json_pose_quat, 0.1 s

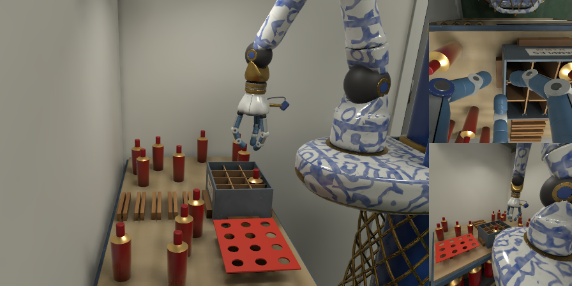R 326 -107 163, 1 1 -100, 50 86 2, 28, tips 0 -21 146, 19 11 146, -19 11 146. Base. Camera 583 880 485, -14 -94 -31, -99 14 4
{"arm": {"position": [0.326, -0.107, 0.163], "rotation": [0.005, 0.261, 0.965, 0.009], "gripper": 0.028, "thumb": [0.000, -0.021, 0.146], "index": [0.019, 0.011, 0.146], "middle": [-0.019, 0.011, 0.146]}, "base": [0.000, 0.000, 0.000]}

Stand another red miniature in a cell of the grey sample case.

{"arm": {"position": [0.322, -0.156, 0.162], "rotation": [0.001, 0.261, 0.965, 0.004], "thumb": [0.000, -0.022, 0.146], "middle": [-0.019, 0.012, 0.146]}}
